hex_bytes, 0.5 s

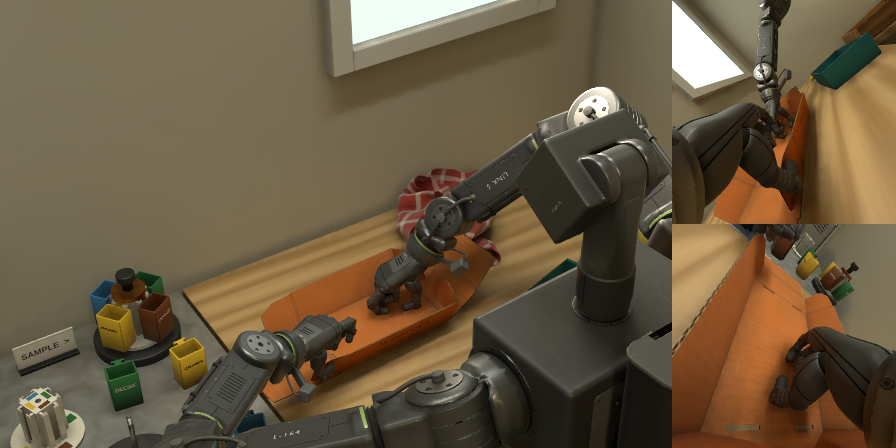R 36 1190 1448, -1 100 1, -98 -1 -19, 11, tips 13 23 87, 15 57 88, 5 37 56, -8 34 50, -18 34 45. L -53 1135 1288, 33 86 39, -56 51 -65, 24, tips 13 -13 90, 13 -65 91, 5 -36 62, -9 -34 56, -18 -33 50. Base. Camera 1186, -3 57 82, 100 5 0

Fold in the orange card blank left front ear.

7FE805802800800800CC680080080080080C8008007FE8308017FE81E7FA7F78286795FAA1D6C98A7945B34800800800800800800800800800800800800800800800800800800
